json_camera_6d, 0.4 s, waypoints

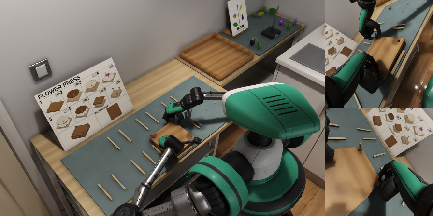R 50 73 1505, 0 70 71, -96 -19 19, 2, tips 18 33 107, 18 57 108, 6 45 63, -10 42 56, -22 42 51. L 41 203 1377, 1 70 71, 20 69 -69, 2, tips 18 -34 106, 18 -57 108, 6 -45 63, -10 -42 56, -22 -42 51. Base. Camera 1173, 0 -70 -71
{"right": {"position": [0.050, 0.073, 1.505], "rotation": [-0.266, 0.683, -0.680, -0.964, -0.191, 0.186], "gripper": 0.002, "thumb": [0.018, 0.033, 0.107], "index": [0.018, 0.057, 0.108], "middle": [0.006, 0.045, 0.063], "ring": [-0.010, 0.042, 0.056], "little": [-0.022, 0.042, 0.051]}, "left": {"position": [0.041, 0.203, 1.377], "rotation": [0.980, -0.145, 0.133, 0.197, 0.694, -0.692], "gripper": 0.002, "thumb": [0.018, -0.034, 0.106], "index": [0.018, -0.057, 0.108], "middle": [0.006, -0.045, 0.063], "ring": [-0.010, -0.042, 0.056], "little": [-0.022, -0.042, 0.051]}, "base": [0.000, 0.000, 0.000]}

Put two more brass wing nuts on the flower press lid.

{"right": {"position": [0.050, 0.074, 1.506], "rotation": [-0.266, 0.683, -0.680, -0.964, -0.191, 0.185], "gripper": 0.000, "thumb": [0.019, 0.043, 0.102], "index": [0.020, 0.046, 0.102], "middle": [0.006, 0.045, 0.064], "ring": [-0.011, 0.042, 0.056], "little": [-0.021, 0.041, 0.052]}, "left": {"position": [0.040, 0.205, 1.378], "rotation": [0.980, -0.146, 0.136, 0.199, 0.693, -0.693], "gripper": 0.000, "thumb": [0.019, -0.042, 0.102], "index": [0.020, -0.047, 0.103], "middle": [0.006, -0.044, 0.064], "ring": [-0.010, -0.042, 0.056], "little": [-0.021, -0.042, 0.051]}, "base": [0.000, 0.000, 0.000]}
